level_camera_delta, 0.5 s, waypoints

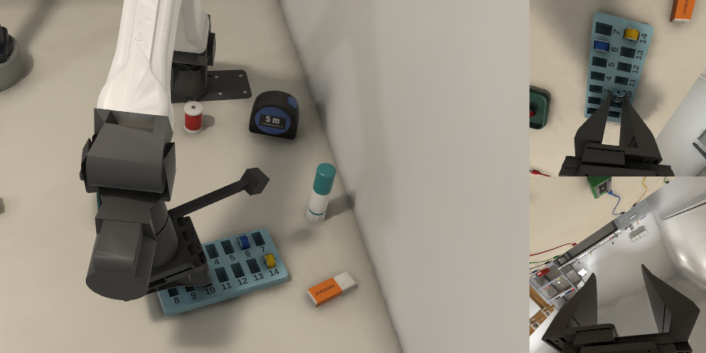R -619 611 512, 23 20 -95, 93 -33 15, 75. L -9 703 458, 17 98 7, 37 0 -93, 20. Camera 733, 7 75 66, 100 -9 0

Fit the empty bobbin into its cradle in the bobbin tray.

R500500500 L503504500492500519499
